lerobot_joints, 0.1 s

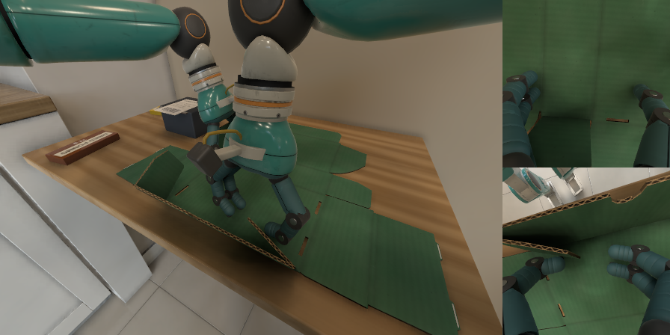R joints 87 23 -81 92 86 -79 24, 365 54 26, -15 4 -99, 49 87 -4, 47, tips 0 -32 129, 12 32 131, -12 32 131. L joints 68 41 -54 71 87 -78 21, 538 119 20, -7 -36 -93, -96 28 -3, 121, tips 0 70 145, 12 -68 146, -12 -68 146. Torso joints 472. Base. Head 12 35. Camera 193 18 241, 80 17 -57, 21 -98 0
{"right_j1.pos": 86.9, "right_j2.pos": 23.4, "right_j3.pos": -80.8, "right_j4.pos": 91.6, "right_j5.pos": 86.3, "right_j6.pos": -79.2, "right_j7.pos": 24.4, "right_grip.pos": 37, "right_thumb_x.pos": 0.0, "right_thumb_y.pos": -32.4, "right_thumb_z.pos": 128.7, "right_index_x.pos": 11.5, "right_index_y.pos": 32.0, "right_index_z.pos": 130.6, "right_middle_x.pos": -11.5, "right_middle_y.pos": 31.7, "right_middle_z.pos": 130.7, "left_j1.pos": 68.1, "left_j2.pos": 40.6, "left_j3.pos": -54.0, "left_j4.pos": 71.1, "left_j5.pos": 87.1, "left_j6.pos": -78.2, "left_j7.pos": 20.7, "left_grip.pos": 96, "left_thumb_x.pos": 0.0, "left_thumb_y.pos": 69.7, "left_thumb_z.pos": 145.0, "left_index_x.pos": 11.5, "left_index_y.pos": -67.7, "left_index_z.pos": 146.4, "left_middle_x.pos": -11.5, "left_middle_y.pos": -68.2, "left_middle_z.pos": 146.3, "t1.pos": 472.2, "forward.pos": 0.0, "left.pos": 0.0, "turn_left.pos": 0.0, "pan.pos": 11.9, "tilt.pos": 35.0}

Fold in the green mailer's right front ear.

{"right_j1.pos": 90.2, "right_j2.pos": 28.1, "right_j3.pos": -82.2, "right_j4.pos": 99.0, "right_j5.pos": 84.7, "right_j6.pos": -79.4, "right_j7.pos": 26.1, "right_grip.pos": 37, "right_thumb_x.pos": 0.0, "right_thumb_y.pos": -32.5, "right_thumb_z.pos": 129.7, "right_index_x.pos": 11.5, "right_index_y.pos": 32.5, "right_index_z.pos": 130.6, "right_middle_x.pos": -11.5, "right_middle_y.pos": 31.6, "right_middle_z.pos": 131.4, "left_j1.pos": 67.1, "left_j2.pos": 41.3, "left_j3.pos": -54.1, "left_j4.pos": 72.9, "left_j5.pos": 85.9, "left_j6.pos": -76.3, "left_j7.pos": 21.2, "left_grip.pos": 84, "left_thumb_x.pos": 0.0, "left_thumb_y.pos": 61.7, "left_thumb_z.pos": 148.0, "left_index_x.pos": 11.5, "left_index_y.pos": -67.7, "left_index_z.pos": 146.5, "left_middle_x.pos": -11.5, "left_middle_y.pos": -62.6, "left_middle_z.pos": 147.6, "t1.pos": 470.5, "forward.pos": 0.0, "left.pos": 0.0, "turn_left.pos": 0.0, "pan.pos": 11.9, "tilt.pos": 35.0}
